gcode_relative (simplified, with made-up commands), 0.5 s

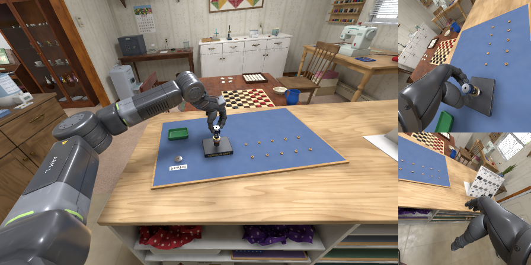R 428 -264 300, 0 0 -100, 100 0 0, 96, tips 15 -12 123, 21 106 124, 4 106 125, -13 107 122, -28 104 102. L 621 287 129, -1 1 -100, -98 22 2, 28, tips 16 -25 124, 23 -69 125, 6 -69 125, -10 -41 58, -22 -41 52. Base. Head 31 29. Camera 160 53 492, 66 46 -60, 52 -85 -8

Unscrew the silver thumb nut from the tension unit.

T1 G91 G1 X0.3 Y-0.2 Z-0.2
T2 G91 G1 X0.8 Y0.9 Z-0.6 A0.1 B-0.3 C-48.4 S19.0
T2 M100 (thumb) -1.2 -5.5 0.0
T2 M100 (index) 0.0 5.4 0.1
T2 M100 (middle) 0.0 4.9 0.1
T2 M100 (ring) 0.0 -0.4 5.7
T2 M100 (little) 1.0 2.1 5.5
